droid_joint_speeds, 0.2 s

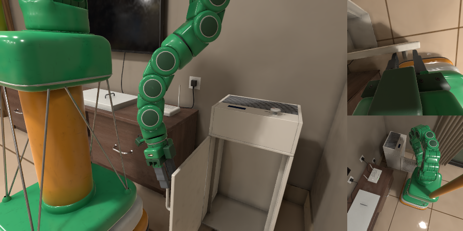R joints 76 28 -17 36 13 -21 39, 116 -359 447, 1 -34 -94, -100 -3 0, 41. Camera -348 -628 855, 82 46 -34, 50 -86 4

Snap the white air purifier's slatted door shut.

[-0.04, 0.16, 0.01, -0.04, 0.54, -0.19, -0.20, 0.60]
